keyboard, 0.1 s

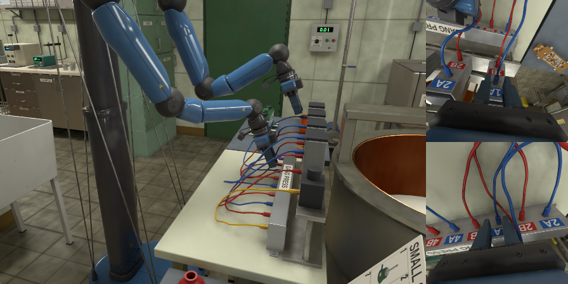R 231 505 1054, 38 92 -12, 31 -1 95, 27. L 330 317 1135, 39 91 -12, 30 0 95, 27. Base. Camera 584, 0 37 93, 100 0 0

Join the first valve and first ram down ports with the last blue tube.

R> a11 r17 L> a16 r4 w7
